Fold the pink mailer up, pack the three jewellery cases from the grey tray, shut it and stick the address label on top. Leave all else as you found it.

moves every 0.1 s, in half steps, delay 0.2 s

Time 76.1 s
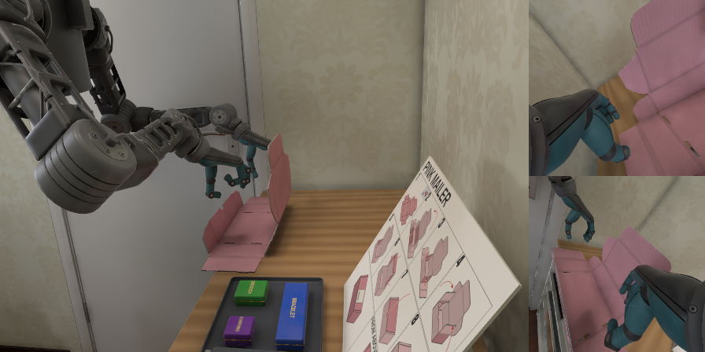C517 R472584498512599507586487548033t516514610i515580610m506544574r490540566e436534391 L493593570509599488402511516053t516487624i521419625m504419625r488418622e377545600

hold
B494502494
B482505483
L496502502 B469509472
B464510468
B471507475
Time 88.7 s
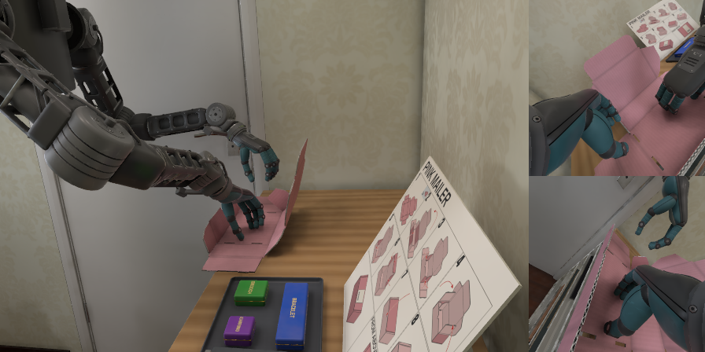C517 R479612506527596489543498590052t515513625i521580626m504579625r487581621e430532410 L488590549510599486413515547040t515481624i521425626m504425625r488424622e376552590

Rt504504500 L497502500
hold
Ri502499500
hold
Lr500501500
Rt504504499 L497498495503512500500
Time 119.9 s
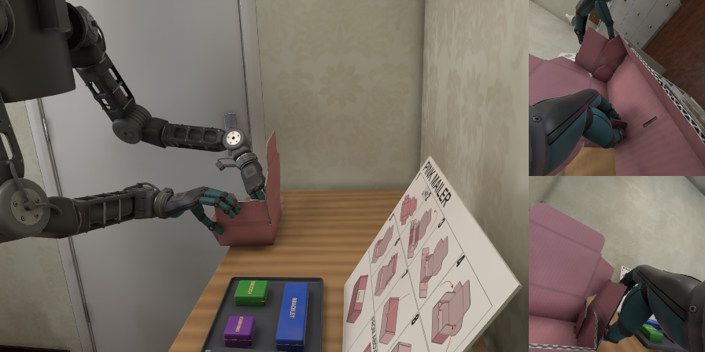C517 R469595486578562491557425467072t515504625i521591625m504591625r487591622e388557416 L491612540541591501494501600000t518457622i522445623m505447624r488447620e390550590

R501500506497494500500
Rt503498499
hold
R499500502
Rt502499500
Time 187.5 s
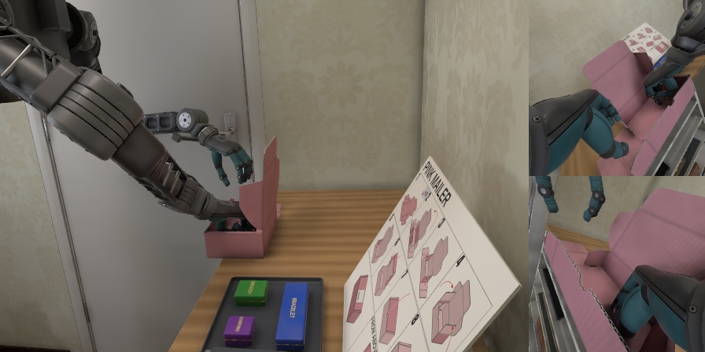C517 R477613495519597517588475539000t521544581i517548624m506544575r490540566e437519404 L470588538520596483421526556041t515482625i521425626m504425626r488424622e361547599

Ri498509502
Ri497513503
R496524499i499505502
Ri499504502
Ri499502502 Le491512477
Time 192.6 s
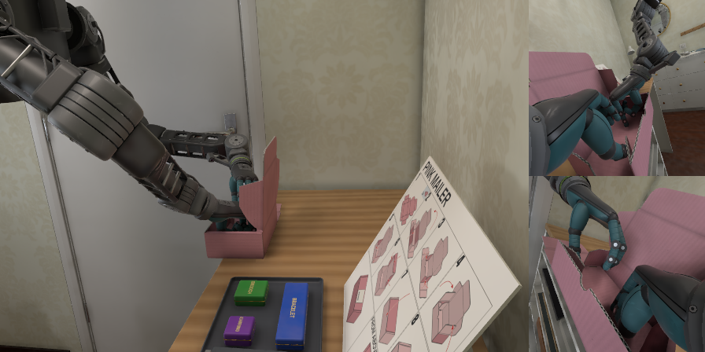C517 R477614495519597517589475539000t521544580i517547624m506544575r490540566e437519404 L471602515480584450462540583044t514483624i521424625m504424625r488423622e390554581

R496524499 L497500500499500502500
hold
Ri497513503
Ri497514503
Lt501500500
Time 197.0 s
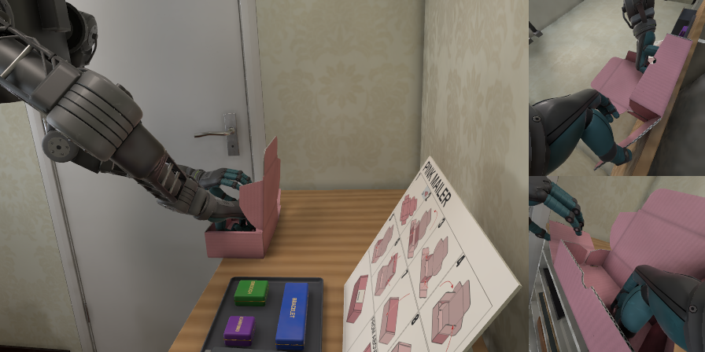C517 R477614495519597517588475539000t521544580i517550625m506544575r490540566e437519404 L475599543582555483465570562063t516494624i521416625m504416625r487414622e347555567

L515448447498534512500t499502500i500496500m500496500r500497500
L513456443498536512500t499501500
L512464438498536512500r500498500
L506482433499536514500
L502500434497534513500i500499500r500499500
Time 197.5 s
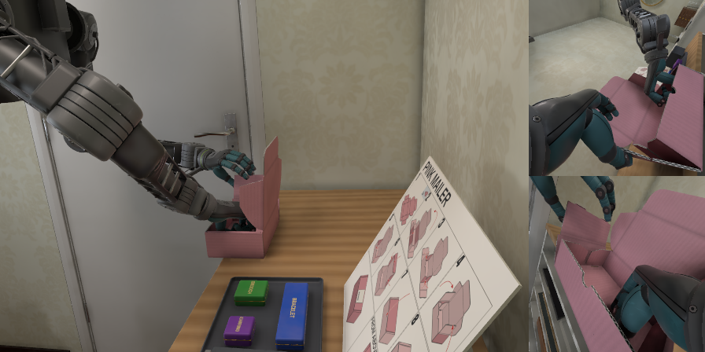C517 R477614495520597517588475539000t521544580i517550625m506544575r490540566e437519404 L478586530569561461479568570072t514498624i521411625m504410625r487411622e359552587

L499516445495526509500r500499500
L496526455492518506500t503498501i500499500m500499500r500498500
L495526468493510502500t506496501
L498520483494504501500t508495501
L498514496t507497501
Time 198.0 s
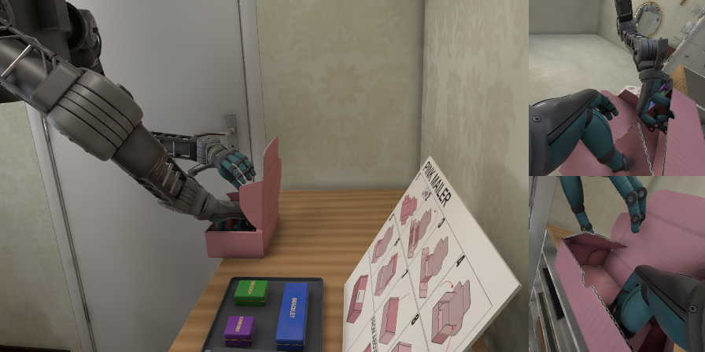C517 R477614495520597517588475539000t521544580i517550625m506544575r490540566e437519404 L478588516553565445489569572074t509499624i521410625m504410625r487409622e370554587

L497508500497500500500t506499500
Lt505501500
L499502502
Lt504504500
hold
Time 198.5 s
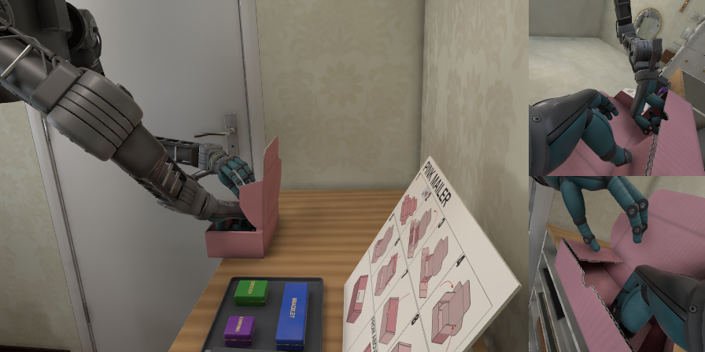C517 R477614495519597517588475539000t521544580i517550625m506544575r490540566e437519404 L477589514552564443490570570069t516493624i521410625m504409625r487408622e370554585

L499502504t503506500i500498500m500498500r500499500
L503502518498500499500t502507500
L508504535497498495500t501511499i500495500m500496500r500496500
L507506545493492489500t500511499
L502506545489488485500t499513499i500495500m500495500r500495500e477506481
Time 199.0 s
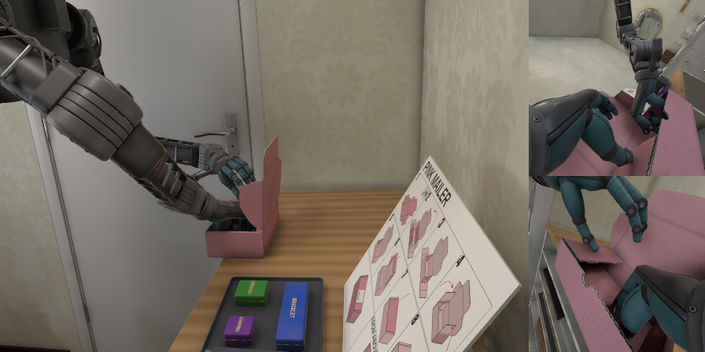C517 R477614495519597517588475539000t521544580i517550625m506544575r490540566e437519404 L478589517553562443491571569074t518497625i521407625m504407625r487407622e370554585

L497500542486480483500t498517498i500496500m500495500r500495500
L497492542486474483500t498520497
L497484547489474488500t499521495i500498500m500497500r500497500
L499480558494478492500t502514496
L501500565497480495500
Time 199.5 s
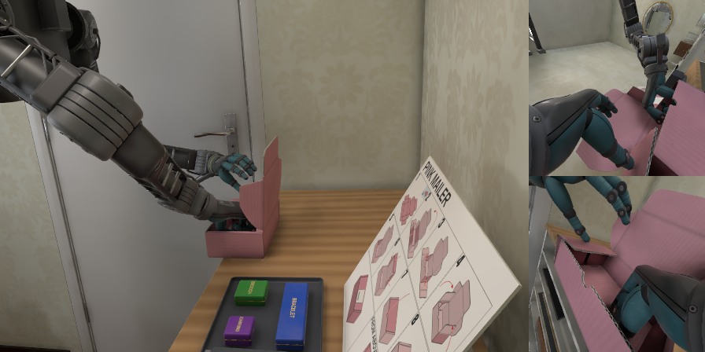C517 R477614495519597517588475539000t521544580i517550625m506544575r490540566e437519404 L479587527569549446491579561091t513508624i521401625m504401625r487400622e361556578

L500528560497480497500t501498501
L497558539496484499500t500491503e499506473
L494568513494490498500e510508469
L494548479496502499500t500493502
L495516452497512500500t500493502i500503501m500501500r500503500
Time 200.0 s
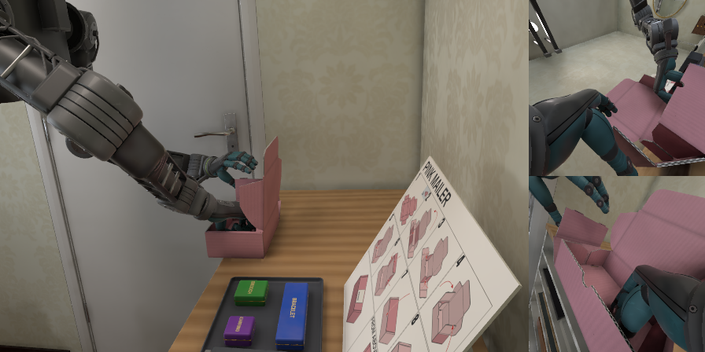C517 R477614495519597517588475539000t521544580i517550625m506544575r490540566e437519404 L479593540578545456484582556096t515512623i521400625m504400625r487399622e359557573

L498488436500522500500t500485503i499508501m500504500
L499480432500526500500t500494501i500504500m500502500r500506500
L500482456500518500500t501485502i499508501m500504500
Lt501476501i500511501m500506500
Lt501503499i500496499m500499500r500497500
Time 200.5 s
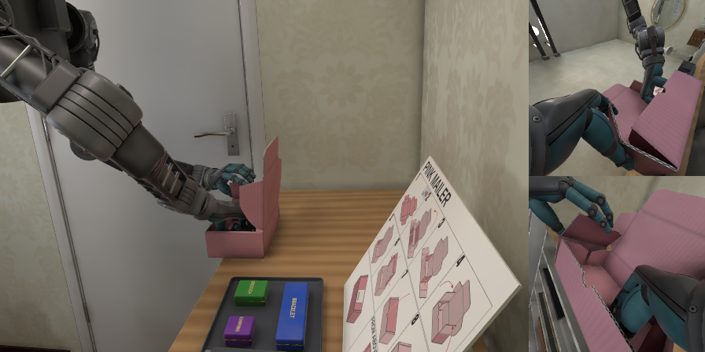C517 R477614495519597517588475539000t521544580i517550625m506544575r490540566e437519404 L478594526571544445492583556082t514502625i521406626m504403625r487404622e364558572

Lt503507498
Lt504511498i500493499m500501500r500502500
L499502502t503498501i500503500m500506500r500508500
L499504504500502503500t502483502i500511501m500509500
L499506504500504503500t503470502i500517501m500509500
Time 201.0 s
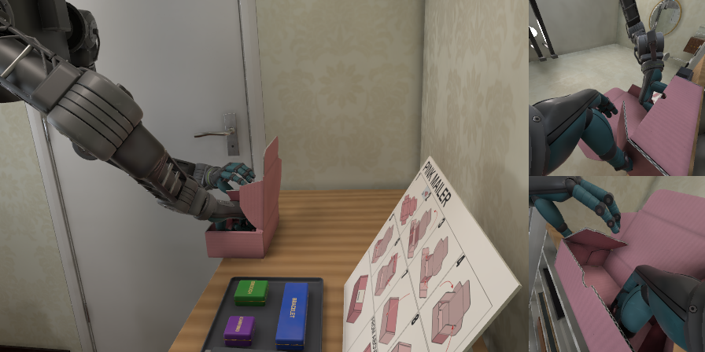C517 R477614495519597517588475539000t521544580i517550625m506544575r490540566e437519404 L478594526570544444493583556083t513505624i521406626m504406625r487407622e364558572

L499506504t503468499i500516500m500508499
L499504502500504500500t504470498i500513499m500506499
L498504499t505471496i500509499m500505499
L498502496500504500500t506481497i500506499m500505500r500502500
L497502495499504502500t506482494i500507498m500509499r500508500
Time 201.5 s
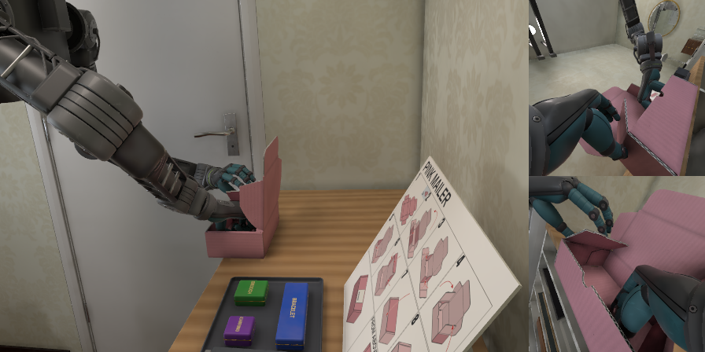C517 R477614495520597517588475539000t521544580i517550625m506544575r490540566e437519403 L478596528568546443493582557043t510481626i521427626m504418624r487411622e365557574

L497502495499506502500t506490497i500501499m500505500r500507500
L497504495502506501500t506499499i500496500r500507500
L495504496507510504500t506511500i500488501m500494501r500501500
L494506495514512509500t506510501m500496501r500502500
L495506493521516512500t507510501i500492501m500496501r500500499e516486550
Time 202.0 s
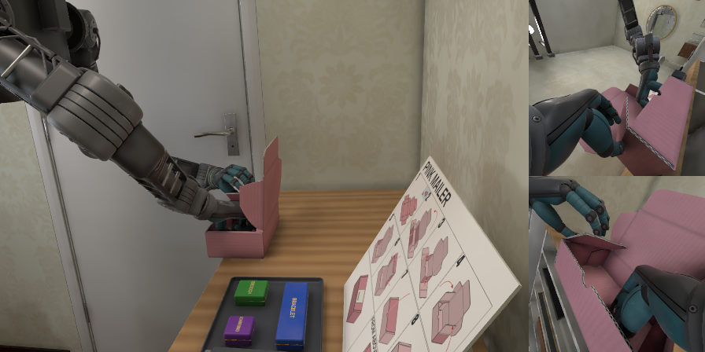C517 R477614495519597517588475539000t521544580i517550625m506544575r490540566e437519404 L478596528566547441495581559036t509477624i521428625m504424624r487419622e367557576

L496504492527520514500t505505500r500501500
Ri498513502 L497502495530522514500t505503500i501498500
L495504493531522513500t502499500r500503500
L495504493531520513500t501489500i500504500m500502500r500505500
L497504495531520513500t500489500i500505500
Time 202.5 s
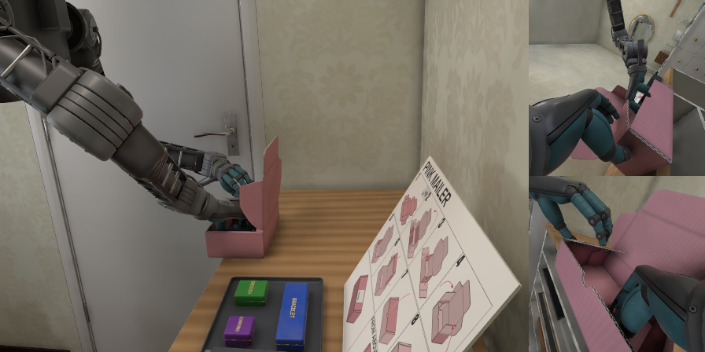C517 R477614495519597517588475539000t521544580i517550625m506544575r490540566e437519404 L477598526551565444497566575057t516490624i521418626m504420625r487420622e373552589

L495504493531520513500
L494506492531520513500t501491499i500504499m500502499
L494508492531518513500t501491499r500502500
L492510494534518512500m500502500
L492512494536516509500i500502500
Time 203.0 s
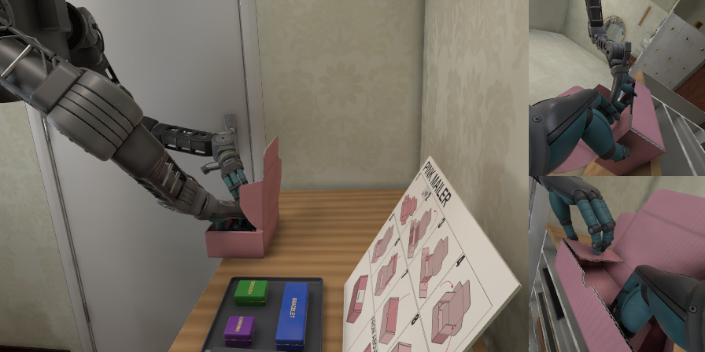C517 R477614495520597517588475539000t521544580i517550625m506544575r490540566e437519404 L475601526534584458506543590048t513485624i521422625m504422625r487424622e384547598

L492516494535514508500
L494522495534512510500t503491499i500504500m500502500r500502500
L495528496531512513500t503493500
L500532500528510513500
L500534500525510513500t501494500
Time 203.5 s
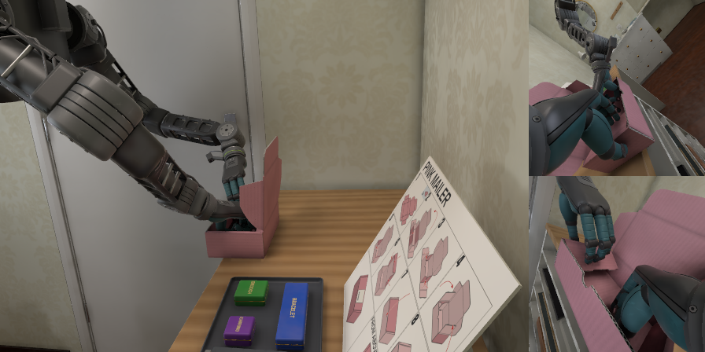C517 R477614495520597517588475539000t521544580i517549625m506544575r490540566e437519404 L474604526523596482515515598043t513482624i520424625m504424625r487427622e395543600

L502534501521508512500t500493499i501503500m500502500r500502500
L500528503515508510500i501504500m500503500
L501520506508504506500t500493499i500505500m500503500r500502500
L501510506502502504500t500492499i500506500m500503500r500502500
L501504506t500491498i500506499m500503499r500503500
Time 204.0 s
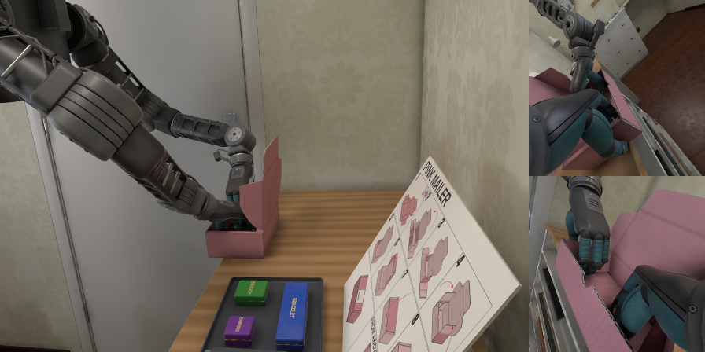C517 R477614495520597517588475539000t521544580i517550625m506544575r490540566e437519404 L474612527513599498522499597035t514477624i521427625m504427625r487430622e403542595

L501502506t500491498i500507499m500504499
L501502506497500500500t501490498i500507498m500504499r500503500
L499502507t501490498i500508499m500504500
L499502507497500500500t501489498i500508499
L501502508497500500500t500488497i500509498m500504499r500503499
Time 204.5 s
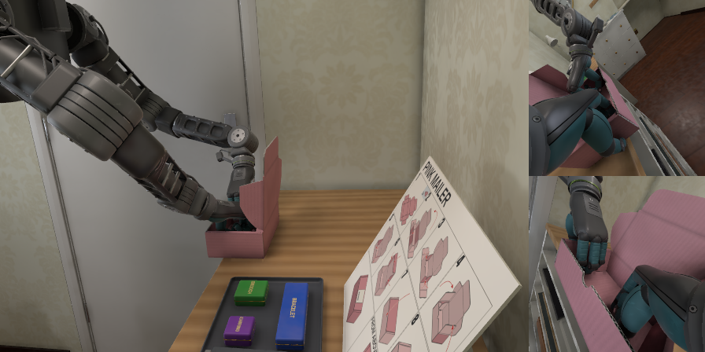C517 R477614495520597517588475539000t521544580i517550625m506544575r490540566e437519404 L475612528511599497522500597026t514472623i521431625m504431624r487433622e403542595

L501502508496500502500t500487497i500511498m500506499
L501502508t500487496i499512497m500507498
Lt501486496i499513497
L499502507500500500500t501485496i499514496m501508498
Lt501484495r501503499
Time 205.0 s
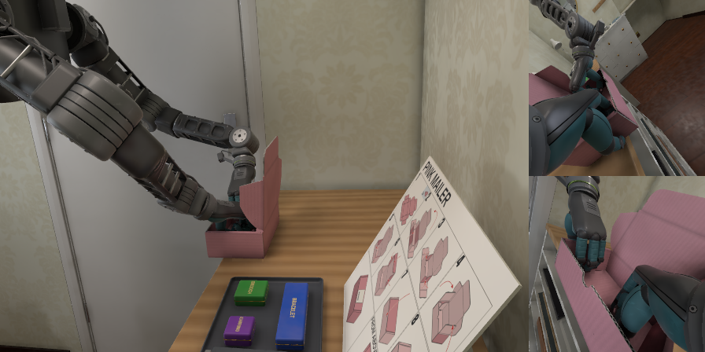C517 R477614495519597517588475539000t521544580i517550625m506544575r490540566e437519404 L475612529510599494522503597022t513469623i521432625m504432625r487434621e403542595

Lt501483495i500515496
Lt501482494i500515495m500509497
Lt501482494i500515496r500502500
Lt501481493i499514495m500508497
Lt502481493i499514496r500501500
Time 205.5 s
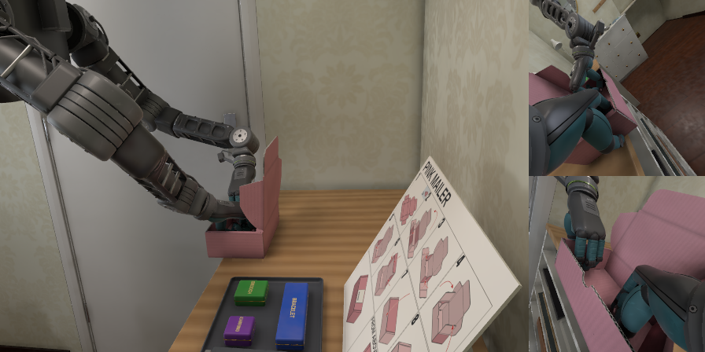C517 R477614495519597517588475539000t521544580i517550625m506544575r490540566e437519404 L475613530511599494522503597014t513466622i521436624m504436624r488436621e403542595

L498500499t502480493m500507498r500502500
Lt503479492i500512496
Lt503478491i500512495m500506498r500502500
L498500499500500500500t503477490i499513495r500502500
Lt503476489m501506498r500503499
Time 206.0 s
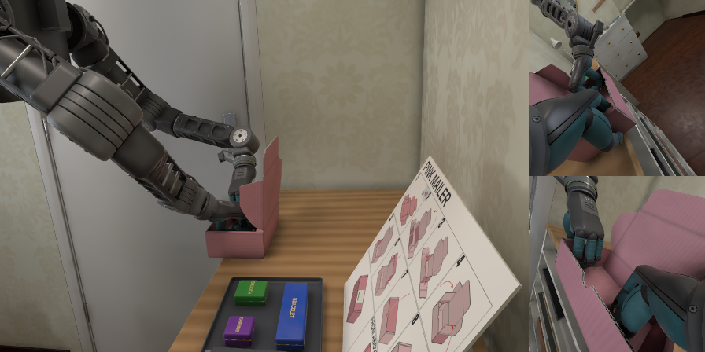C517 R477614495520597517588475539000t521544580i517550625m506544575r490540566e437519404 L475613531511599495522503597004t513462622i521443623m504442623r488439621e403542596

Lt503475489i499515494m501507498
Lt503474488i500516493m501508497r500502499
L499500502t504473487i500517493m500509496
Lt504472486i498518492m500510496r500502500
Lt504471486
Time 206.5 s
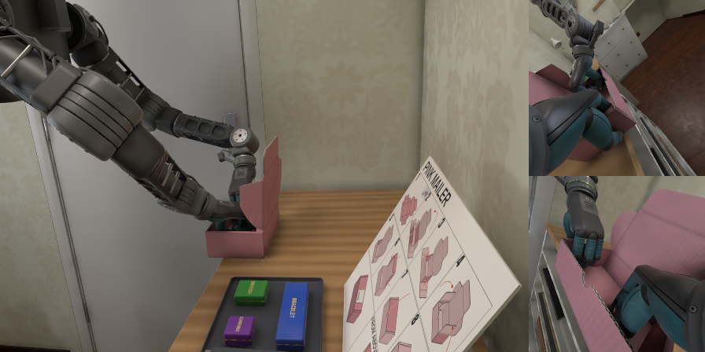C517 R477614495519597517588475539000t521544580i517550625m506544575r490540566e437519404 L475613531511599495522503598003t513461622i523442624m504442624r488441620e403542596

hold
Li502519492m501511495r500503499
hold
Lt502484494i503510497m500506498r500501500
Lt499500500i499500500m499500500r500499500
L500502500t500502500i499498500m499498500r500497500
hold
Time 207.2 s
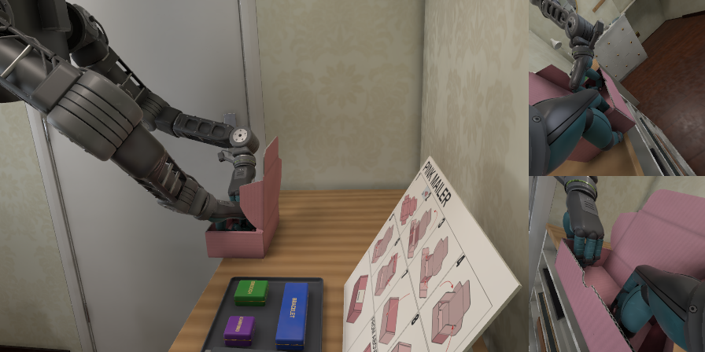C517 R477614495519597517588475539000t521544580i517550625m506544575r490540566e437519404 L475613531511599494522503597005t512462623i518442624m504442624r487442621e402542596

Li499499499
hold
hold
Li500502500
L498498499497502497500t503498500i505498501m501500500r500503501
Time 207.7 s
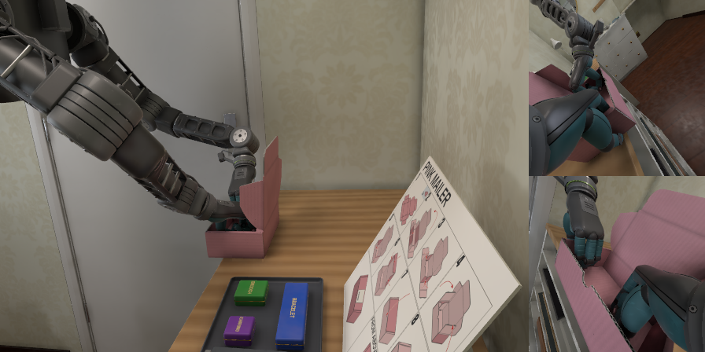C517 R477614495519597517588475539000t521544580i517550625m506544575r490540566e437519404 L475613531511599495522503597009t512464623i516440623m504440624r487439621e403542596

L497496497491504495500t504485495i505505499m501503499
L495494496485506493500t506472488i503512495m501507497
L495494496484506492500t506467483i500516493m500509496
L495494493488506493500t506467483m500508497r500501500
Li500514494m500508497
Lt505468483r500501500
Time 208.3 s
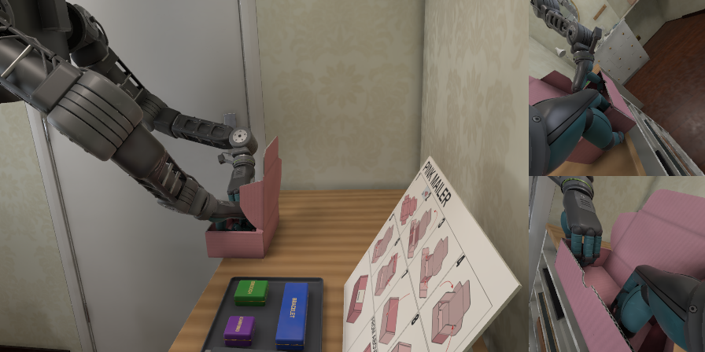C517 R477614495519597517588475539000t521544580i517549625m506544575r490540566e437519404 L475612531515598485526510596004t514461623i520443623m504443623r487442622e400543597

L496494492497500500500t505470484i500514495
Lt504472486i500512495m500506497
Lt504475488i500510496
Lt503478490i500508497m500505498
R494520498 L498496493t502481492i500506497m501504498
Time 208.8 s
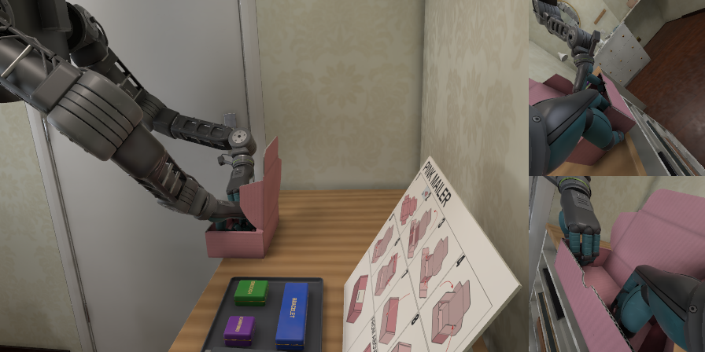C517 R477614495519597517588475539000t521544580i517550625m506544575r490540566e437519404 L475612531516597484527511596004t514462623i521443624m504443624r487442622e400543597

R493512496 L498498496t502483493i500505498m501503498
R491506495 L498500499t502484494m501503499
R491498495 L499502502t502483493
R504496495i498510501 L510502500t502480492i500509497m500505498r501504499
R525496495i499509501 L527502496t502479491i499510496m500506497
R543498492i500499500 L542502493t502478491i499512496m500507497r501505498
